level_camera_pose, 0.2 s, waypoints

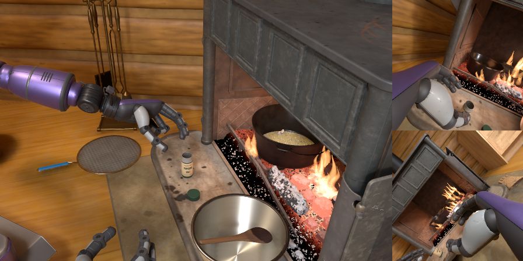R -181 760 630, 24 5 97, 97 0 -24, 65, tips 26 36 218, 41 127 219, 11 127 219, -17 71 116, -37 68 105. L -87 797 1131, 64 58 -50, -62 0 -79, 84, tips 26 -27 217, 42 -137 220, 11 -138 219, -17 -70 116, -37 -69 104. Camera 1065, 0 56 83, 100 0 0
R455690408524505597597500476065t500500500i500500500m500500500r500500500l500500500 L478699533564558450438500421084t500500500i500500500m500500500r500500500l500500500

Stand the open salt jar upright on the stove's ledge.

L476691534564558449437500422085t500501500
